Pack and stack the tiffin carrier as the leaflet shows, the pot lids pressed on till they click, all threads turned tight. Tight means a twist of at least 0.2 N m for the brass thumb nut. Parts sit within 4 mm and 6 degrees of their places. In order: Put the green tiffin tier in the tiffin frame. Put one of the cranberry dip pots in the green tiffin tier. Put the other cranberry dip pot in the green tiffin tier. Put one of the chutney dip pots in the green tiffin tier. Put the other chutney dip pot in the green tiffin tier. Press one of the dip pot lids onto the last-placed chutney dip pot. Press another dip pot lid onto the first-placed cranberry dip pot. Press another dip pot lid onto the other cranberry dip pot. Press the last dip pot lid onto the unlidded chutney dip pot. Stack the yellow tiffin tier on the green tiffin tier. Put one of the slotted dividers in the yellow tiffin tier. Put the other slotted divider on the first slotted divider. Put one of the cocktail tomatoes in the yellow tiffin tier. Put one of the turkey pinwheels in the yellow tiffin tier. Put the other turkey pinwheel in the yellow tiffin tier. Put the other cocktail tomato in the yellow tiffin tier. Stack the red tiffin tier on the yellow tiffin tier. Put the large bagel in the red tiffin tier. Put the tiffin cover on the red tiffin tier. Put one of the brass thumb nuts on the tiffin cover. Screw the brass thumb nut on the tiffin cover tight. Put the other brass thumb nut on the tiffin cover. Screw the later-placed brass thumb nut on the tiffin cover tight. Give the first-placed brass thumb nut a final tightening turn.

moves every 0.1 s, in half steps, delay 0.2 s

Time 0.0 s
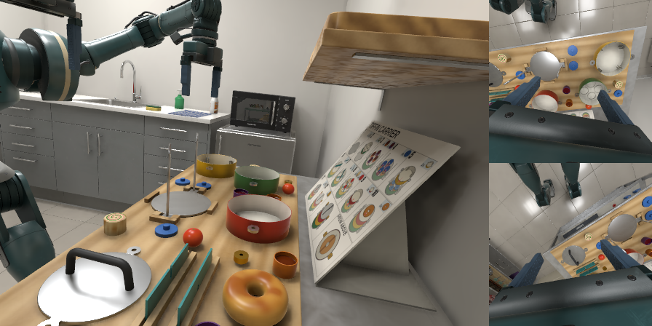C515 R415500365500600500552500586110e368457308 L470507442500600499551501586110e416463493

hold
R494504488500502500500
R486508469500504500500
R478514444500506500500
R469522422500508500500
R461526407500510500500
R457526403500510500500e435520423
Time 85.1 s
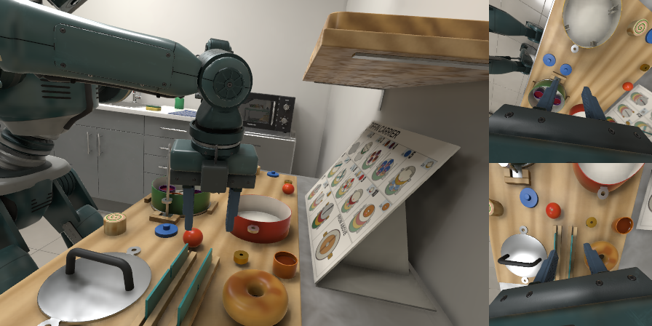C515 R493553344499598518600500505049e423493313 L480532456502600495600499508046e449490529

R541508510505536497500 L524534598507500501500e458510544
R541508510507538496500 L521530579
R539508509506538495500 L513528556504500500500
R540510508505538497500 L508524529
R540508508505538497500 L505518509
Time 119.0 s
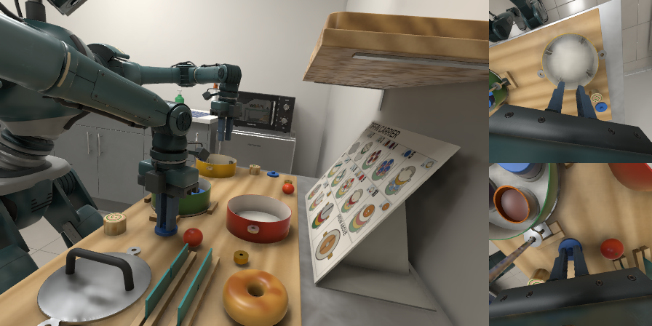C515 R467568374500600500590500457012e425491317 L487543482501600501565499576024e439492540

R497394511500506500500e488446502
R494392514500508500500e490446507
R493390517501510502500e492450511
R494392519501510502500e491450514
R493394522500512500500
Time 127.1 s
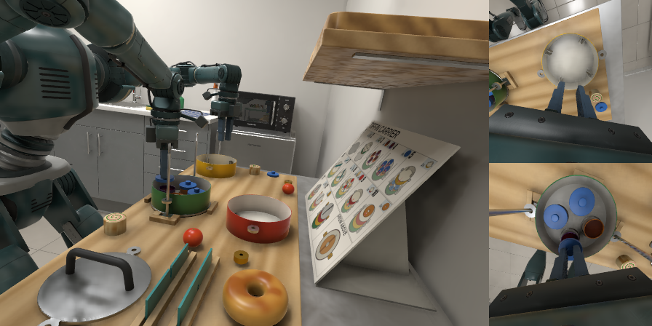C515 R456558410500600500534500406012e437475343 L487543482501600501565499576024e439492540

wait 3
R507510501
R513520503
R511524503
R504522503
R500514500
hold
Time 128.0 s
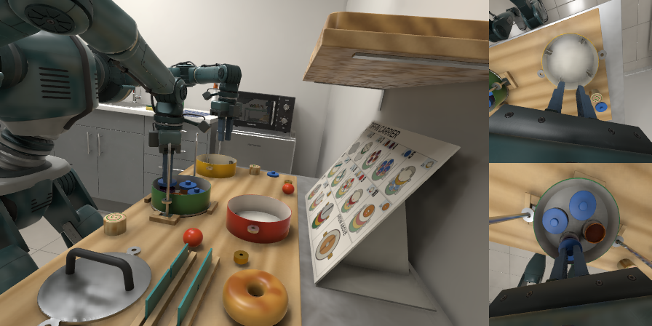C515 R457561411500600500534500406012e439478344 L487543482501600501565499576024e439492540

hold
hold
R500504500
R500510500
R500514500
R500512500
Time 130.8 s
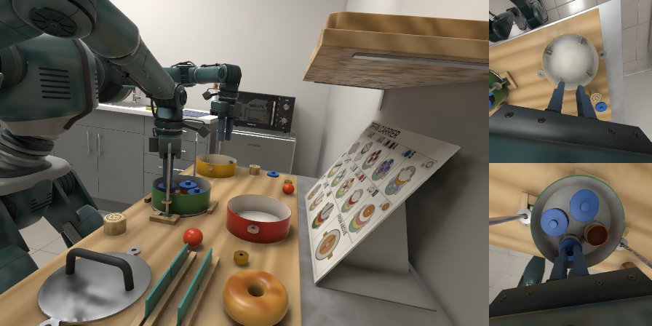C515 R457563411500600500534500406012e439478345 L487543482501600501565499576024e439492540

L563526513500510500500
R500500500 L579532518500514500500
R500478500 L592536520502514499500e537506463
R501454497 L596538520502514499500e543504453
R501424488 L599538521502516499500
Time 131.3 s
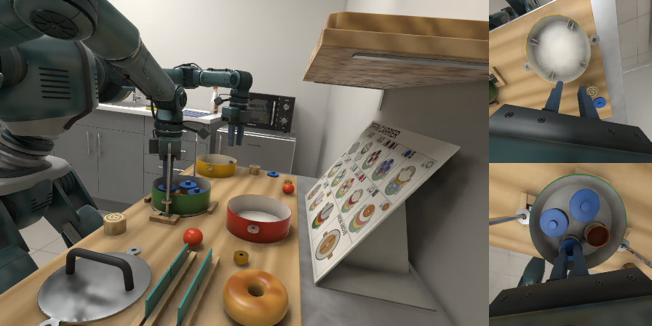C515 R457564411500600500534500406012e439477345 L501549485500600500570500571030e446494534

R501406475 L597540522501516497500
R500398462 L596538520501516497500
R502398452 L589536519501514497500
R502398447 L571534515502512499500
R502404443 L550530510501508497500
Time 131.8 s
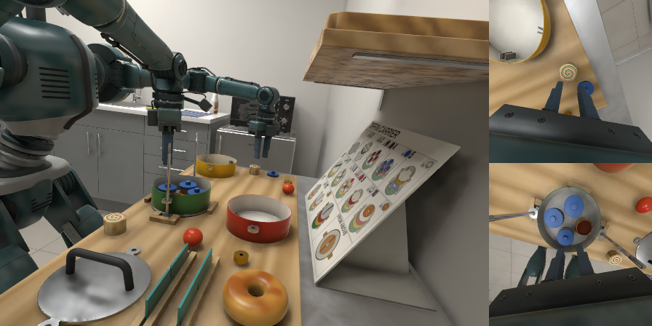C515 R457542405501600500534500406023e431467336 L526558490500600501579499561030e458499517

R502434425 L528522506
R504470403e447500433 L510516502
R505504392 L502508499500500500500
R506524389 L500504500
R504536390
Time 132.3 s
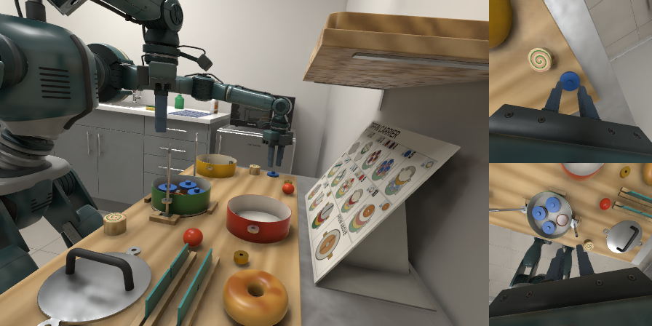C515 R458525385501600500534500406023e418465320 L535564491501600501582499557030e461503509

R504538390
R504538390
R505538392e447534453
R505536392e446530460
R505534396
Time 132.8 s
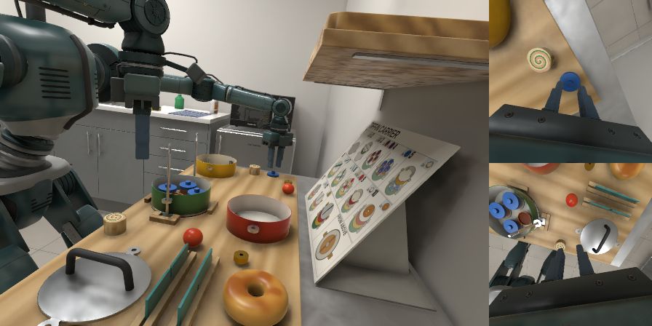C515 R459534357500600501534500406023e404476304 L535565491501600500582499557030e461503509

R504532412
R503530436
R500524466
R501518488
R500510500
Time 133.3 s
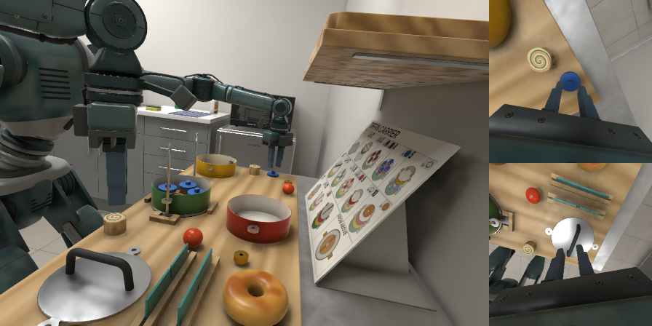C515 R460543335500600500534500406023e395483298 L535565491501600500582499557030e461503509

hold
hold
hold
L499516498
L499532498
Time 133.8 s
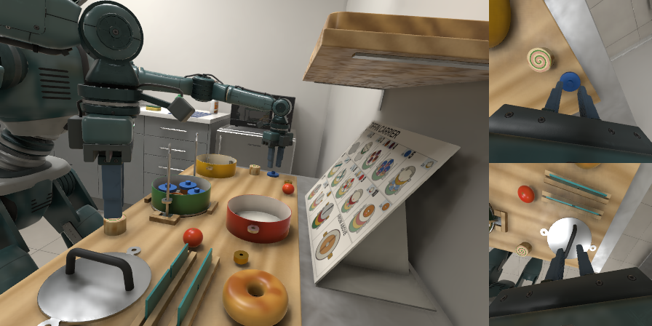C515 R460545335500600500534500406023e395483298 L535565491501600500582499557030e461503509

L499534498
L500524500
hold
hold
L502502499502500499471
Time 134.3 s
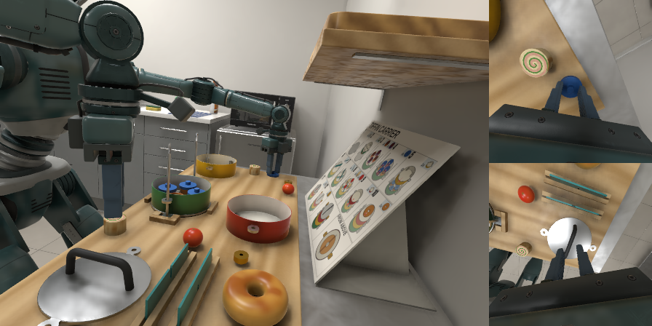C515 R460545335500600500534500406023e395483298 L534571491501600500582499557030e461506509

hold
hold
L500502500
hold
hold
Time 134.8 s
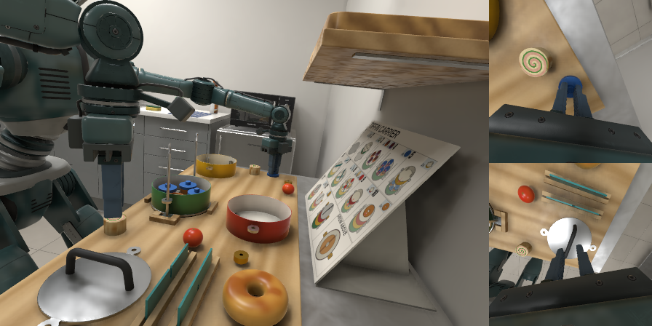C515 R460545335500600500534500406023e395483298 L535571491501600501582498557013e461506508

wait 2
L499480498e501484502
L494460492e496472513
Re501496502 L480444470
L459446447498500501500
L446452426
L437470418
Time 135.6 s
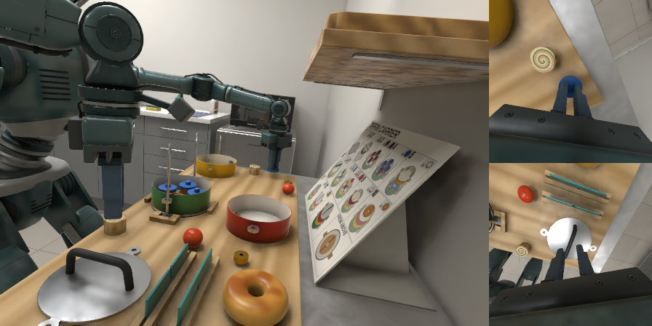C515 R460545335500600500534500406023e395482298 L532563487502600501582498557013e460499513

L435476410
L435476410
R500500500 L434478411
L434478411
L434478411e509480478
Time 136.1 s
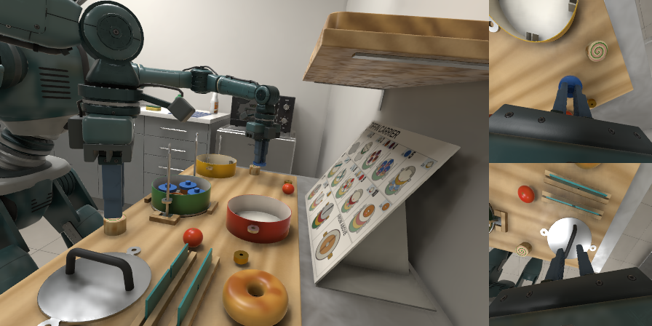C515 R460545335500600500534500406023e395482298 L515555466502600501582498557013e458495515

L436476411
L436478411
L434478412
L434480411498500501500
L434482411e514482448
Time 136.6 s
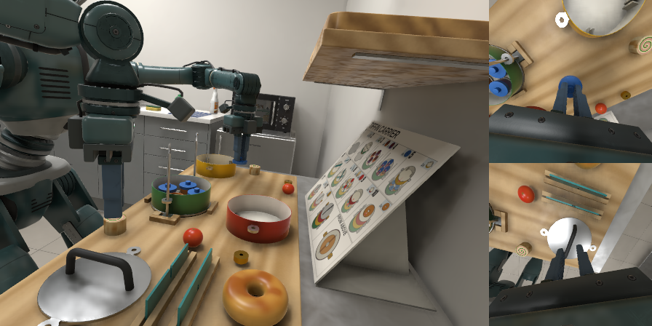C515 R460545335500600500534500406023e395482298 L498549443502600501582498557013e461491507

L434488411
L434492411
L434494411
L434496411
L434496412e504492426
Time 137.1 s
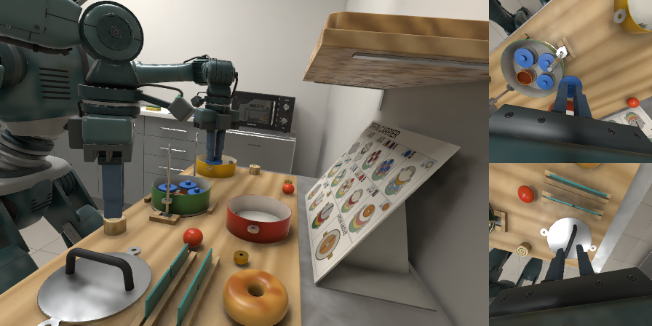C515 R460545335500600500534500406023e395482298 L481546420502600501582498557013e465488492

L437500418e500490426
L455514440498500501500
L474532466
L492534488
L498524496
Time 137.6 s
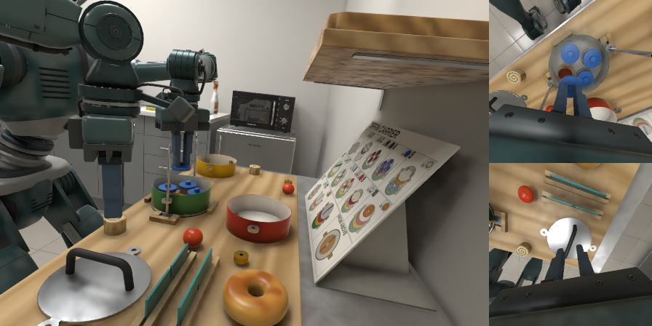C515 R460545334500600500534500406023e395482298 L466547401502600501582498557013e465488476

L499510498
hold
hold
L501500502
hold
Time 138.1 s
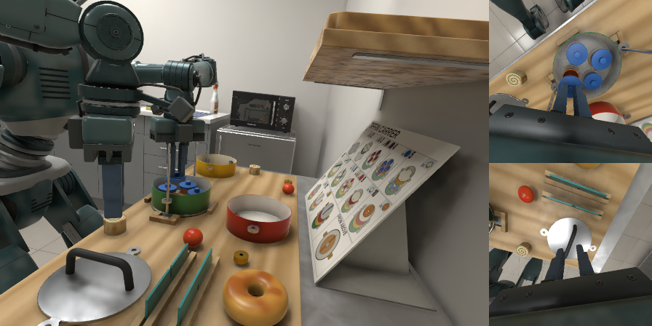C515 R460545335500600500534500406023e395482298 L465551400501600500582499557013e466490475

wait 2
L500514500
L499526503
L499534503
L501532502
L500532500
L500528500
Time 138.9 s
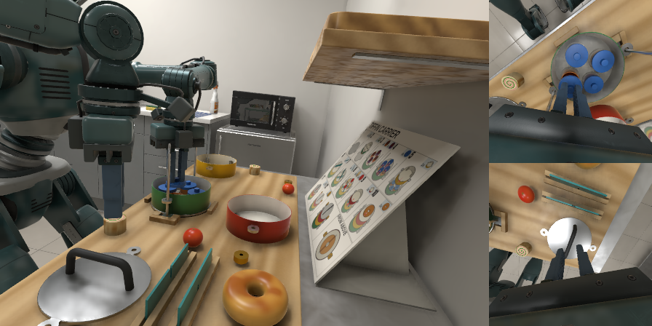C515 R460545335500600500534500406023e395482298 L465557401501600501582499557013e466493475

L500518500
hold
hold
hold
L500504500
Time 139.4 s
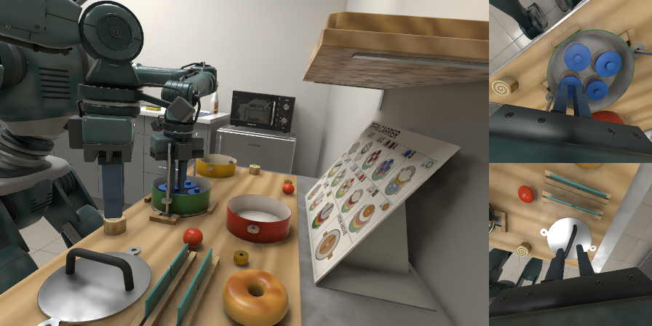C515 R460545335500600500534500406023e395482298 L465561400501600500582499557013e466496475

L499510498
L499514498
L500514500503500501500
hold
hold
hold
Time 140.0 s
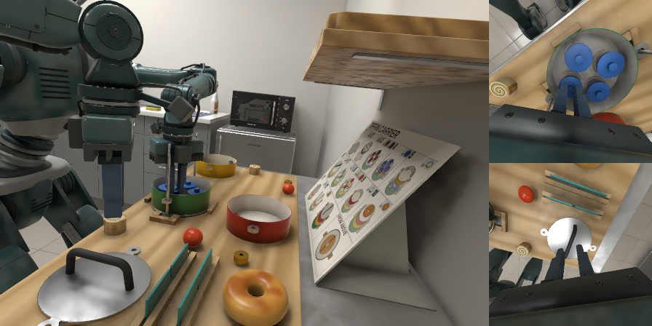C515 R460545335500600500534500406023e395482298 L465563400501600501582498557013e466497474

L501512502
L501516502
L499520503
L499524503
hold
L499520503
L499512503501500502500
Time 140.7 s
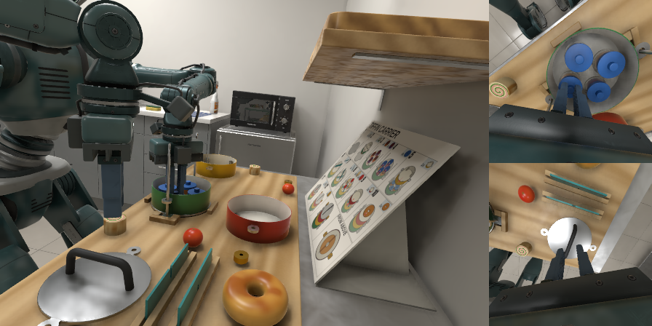C515 R460545335500600500534500406023e395482298 L465563400502600501582498557013e466497474

L499502503e500496500
L499496503e499488498
L501492502e499488498
L500490500e500496504
Le500496500
hold
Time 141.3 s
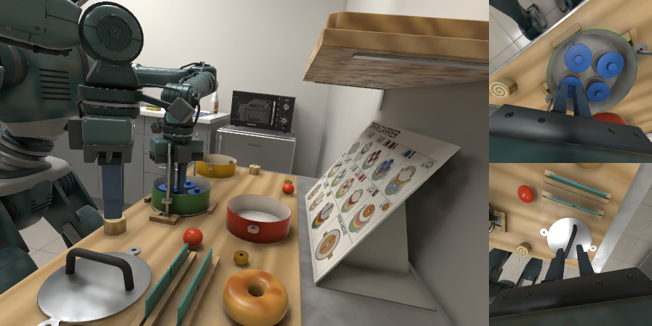C515 R460545335500600500534500406023e395482298 L465562400501600501582498557013e466495474

hold
hold
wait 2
L500506500
L500510500500500500511
hold
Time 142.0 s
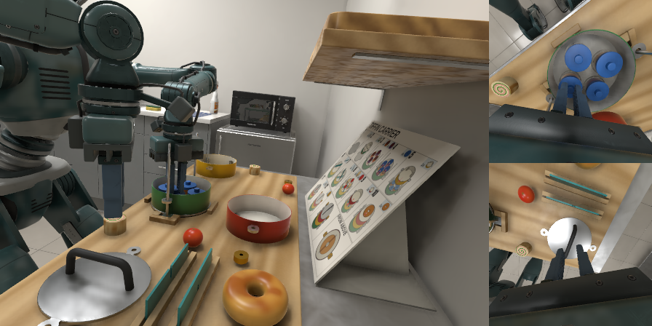C515 R460545335500600500534500406023e395482298 L465562400501600501582499557013e466495474

hold
hold
L500496500
L500478500
L501454502
L503424501
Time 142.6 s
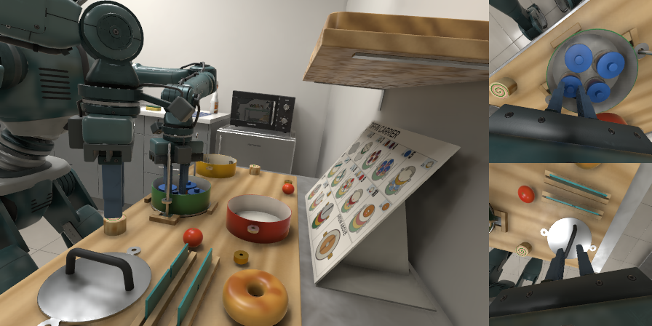C515 R460545335500600500534500406023e395482298 L465563400501600501582499557024e466495474

L505402506
L513402529500508500500
L523414558500518500500
L532428580500522500500e492466576
L536434587500524500500e488470581
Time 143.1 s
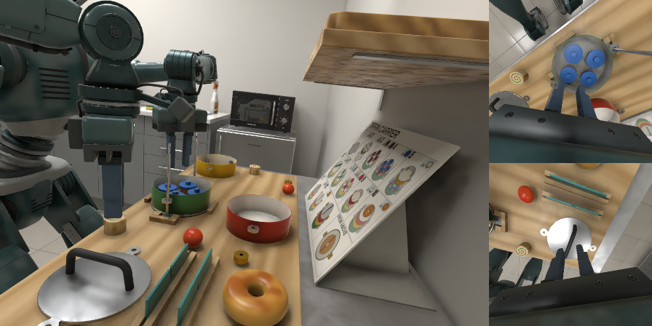C515 R460545334500600500534500406023e395482298 L467542404501600501584498554024e465485482

L538440591500524500500e484478583
L537450593501524502500
L540478599503526501500
L541508601502528499500
L541534601502528499500
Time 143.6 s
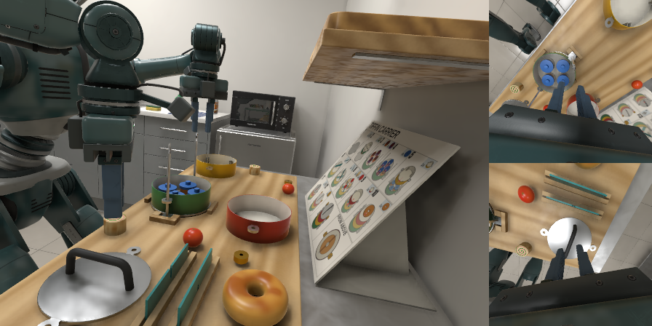C515 R460545335500600500534500406023e395482298 L476526428501600501594499534024e461481503

L539548597502526499500e475534574
L538556595502526499500e471530569
L537558593500526500500e467530567
L538558595500526500500e466530560
L538556595502524499500
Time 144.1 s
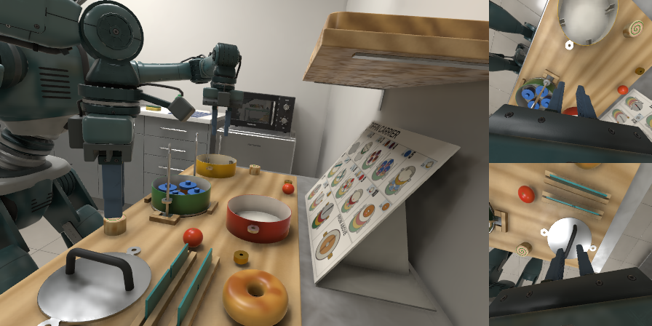C515 R460545335500600500534500406023e395482298 L487536453501600501599499511024e454490522

L537556593502524499500
L535554590502524499500
L528550576502520499500
L521542554502516499500
L512530528
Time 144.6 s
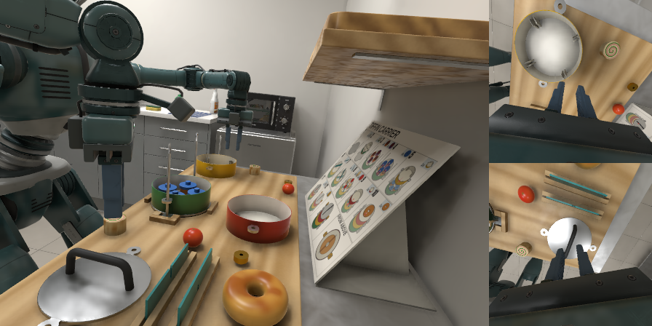C515 R460545335500600500534500406023e395482298 L496551477501600501599499489024e446497534

L506520511
L500510500500500500500
hold
hold
hold
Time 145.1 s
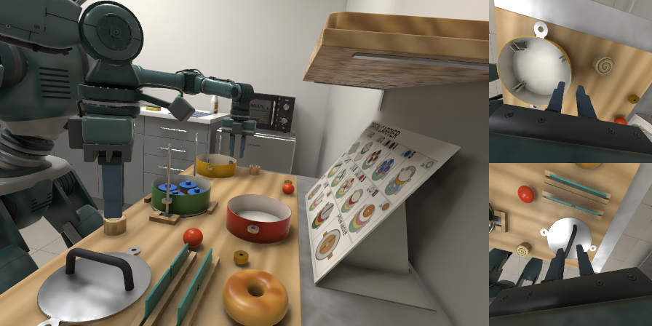C515 R460545335500600500534500406023e395482298 L499557482501600501599499484024e445499535

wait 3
L500514500498500501500
L498530501496502502500
L498538501
L500536500
L500528500
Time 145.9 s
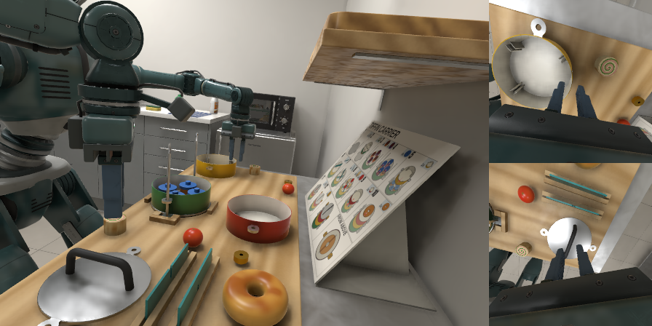C515 R460545335500600500534500406023e395482298 L498561482500600500599500483024e445501535

L500520500
L500510500
hold
hold
L500500500499500498477
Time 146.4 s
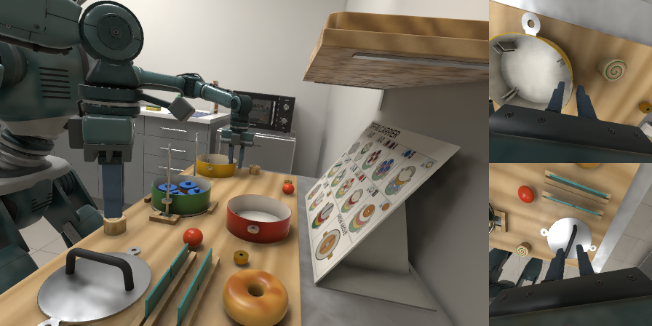C515 R460545335500600500534500406023e395482298 L499566482500600500599499483024e445502535

hold
hold
hold
hold
hold
hold
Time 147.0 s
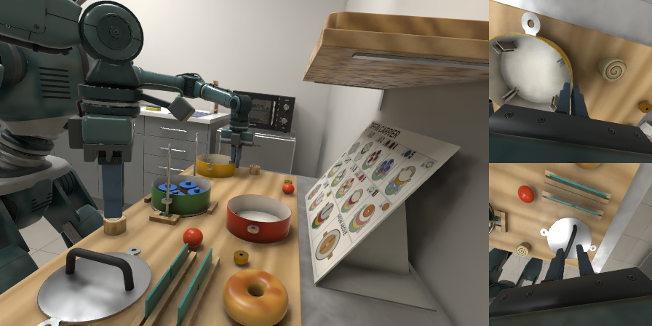C515 R460545335500600500534500406023e395482298 L499566482501600499599499483005e445502535

hold
L499480498e499484503
L499456494
L495432478
L491420457
L488412441
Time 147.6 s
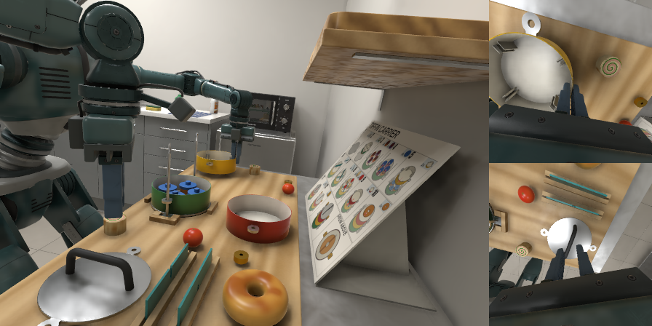C515 R460545335500600500534500406023e395482298 L498558480502600499599498483005e445499535

L487412435
L486416433
L485416431e527460457
L485416431e525454453
L485416431
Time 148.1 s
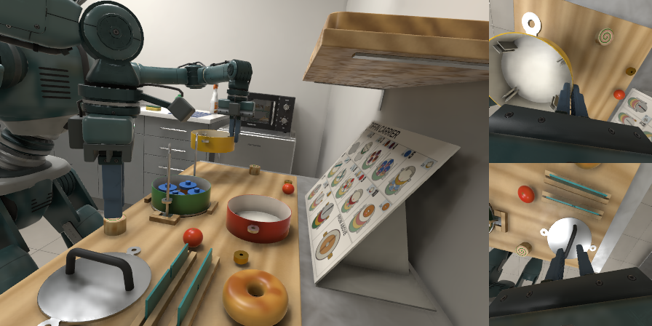C515 R460545335500600500534500406023e395482298 L494536464502600499599498483005e452491526

L484420430
L483428423
L481448411
L478468401e525472422
L477482395e522476417
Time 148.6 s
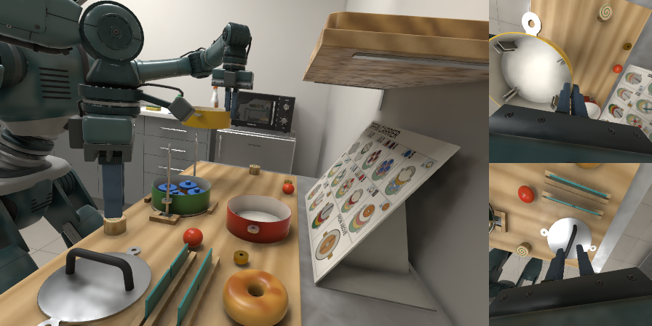C515 R460545335500600500534500406023e395482298 L490517444502600500599498483005e458481511

L477484395e518478412
L476484393498502501500e512482410
L476486397e508486410
L478498410e504492421
L484514430
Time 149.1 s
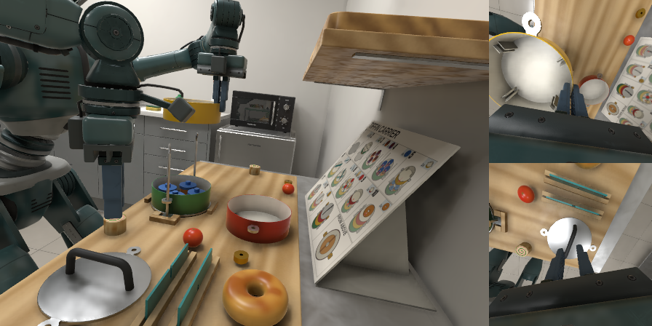C515 R460545335500600500534500406023e395482298 L483513417501600500598499482005e462475488

L491536460
L495552487
L500556500
L501550502
L498538501
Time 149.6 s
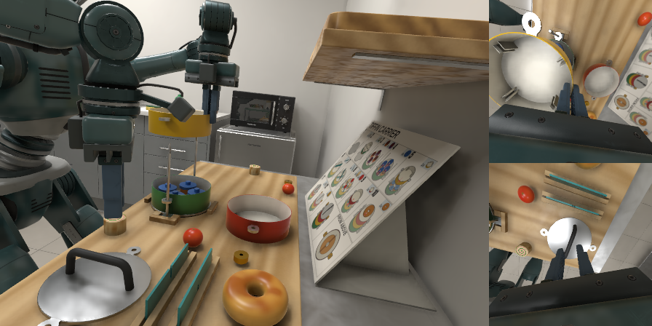C515 R460545335500600500534500406023e395482298 L481523407502600499598498482005e464479480

L498522501501500502500
L500508500
hold
hold
hold
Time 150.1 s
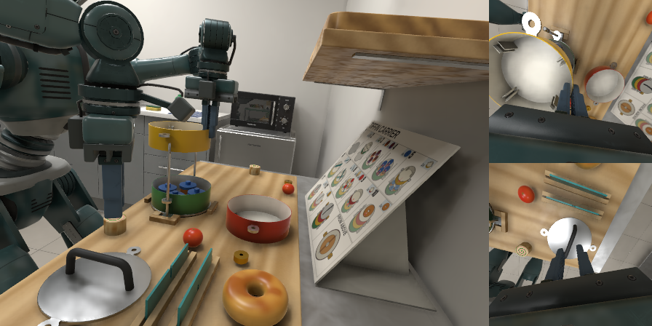C515 R460545335500600500534500406023e395482298 L481528407501600500598499482005e464482481

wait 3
L509508500499500503500
L517514498
L515518499
L506514499e501500497
L502514499
L500516500
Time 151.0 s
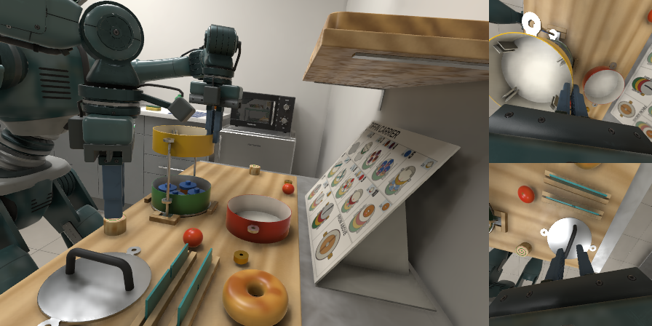C515 R460545335500600500534500406023e395482298 L484532407500600499598500482005e465484480

L500530500
L498544501501500502500
L498558501
L498562501
L498560501
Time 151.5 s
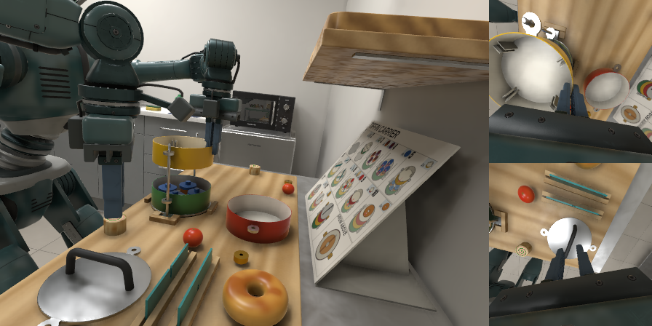C515 R460545335500600500534500406023e395482298 L484541407500600500598500482005e466488480

L498552501e502518499
L498536501e501510497
L498520501e501512502
L498508501e501510502
hold
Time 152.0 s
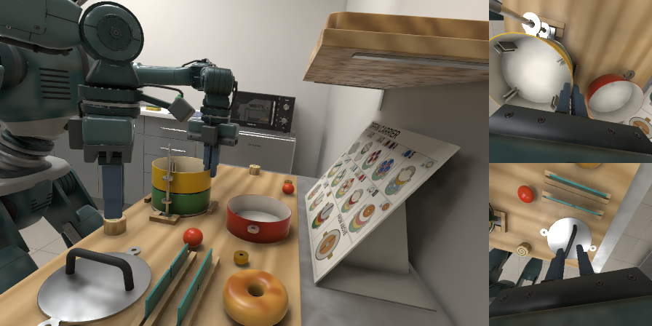C515 R460545335500600500534500406023e395482298 L484552407500600499598500482005e466494481

hold
hold
R504502500500492500497 L498502501500500500510
R510506502500484500500 L498498501
R516510501500476500500 L500480500
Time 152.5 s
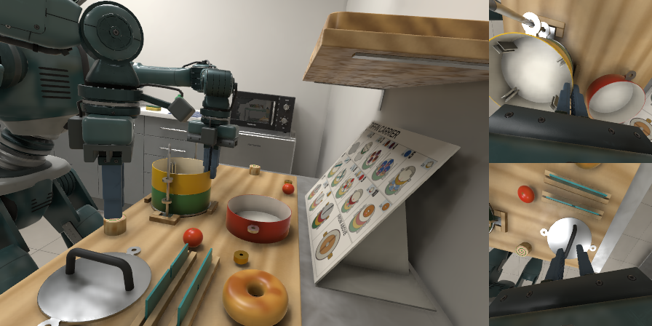C515 R460545335500600500535500407020e395482298 L484553407500600500598500482006e466494480

R521514501499470498500 L502454504
R525516501499466498500 L503440528
R525516501500464500500 L503444559e494468557
R525516501500464500500 L504464590e489476584
R523516501500464500500 L502486609e483494603
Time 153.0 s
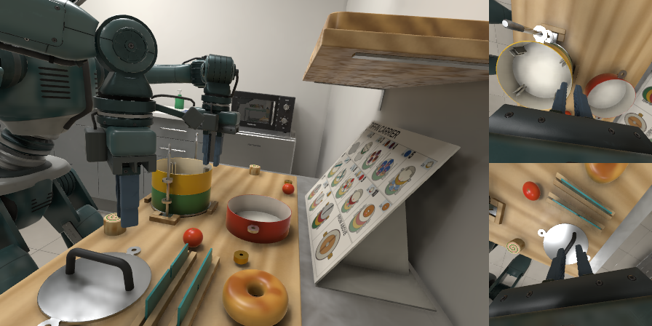C515 R465549335500600500559500419020e400483300 L484542413500600499598500482015e466489486

R525516501500464500500 L502498618e476502609
R526514502500464500500 L504500617500500500500
R525516501499464498500 L504500617
R525516501499464498500 L502500618502500499500
R522516500500462500500 L503500620
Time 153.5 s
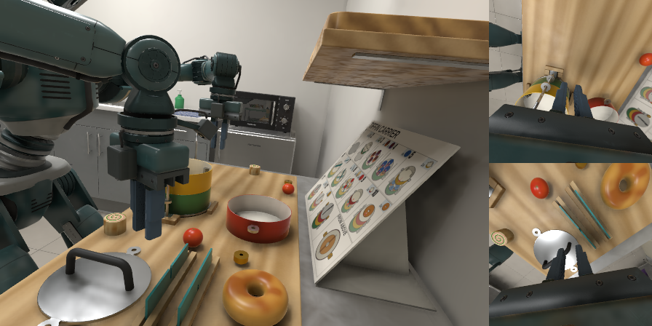C515 R472553335500600500582500443020e406485302 L485540442500600499598499482015e459489513

R523516501500462500500 L504500617e445506585
R525516501500464500500 L504500617e441506578
R522516500499468498500 L504500613e439504570
R518518500499474498500 L502504596e449510553
R512518501500482500500 L501508572
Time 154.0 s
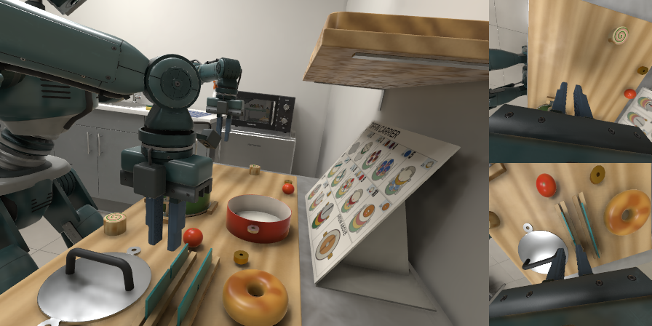C515 R478557335500600500596500472020e411487305 L486540472501600499598499482015e444491535

R506518499 L501512540
R502516499500498500500 L501516515
L500510500502500499500
hold
R500500500
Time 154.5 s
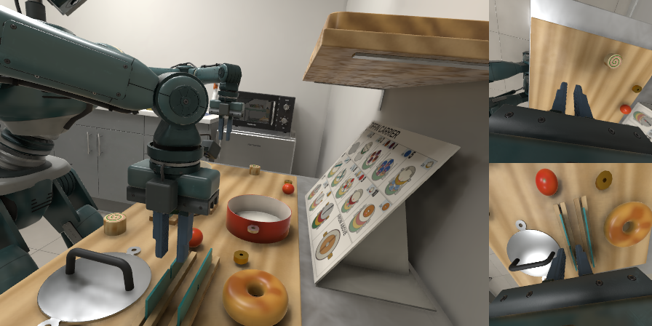C515 R480561335500600500598500480020e413489306 L487543482501600500598499482015e438494541

hold
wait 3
R498514501500498500500
R496528500501496502500
R496536500501496502500
R500532500
